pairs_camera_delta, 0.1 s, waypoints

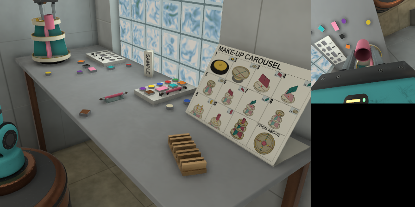R -535 -433 1456, 0 90 43, -92 17 -36, 44. Base. Camera 516, 0 -90 -43

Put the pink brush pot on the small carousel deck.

position x=-43 y=-80 z=+70 rotation rx=+0.1 ry=-0.1 rz=+0.3 grip=-5 | base forward=+0 left=+0 turn_left=+0.0
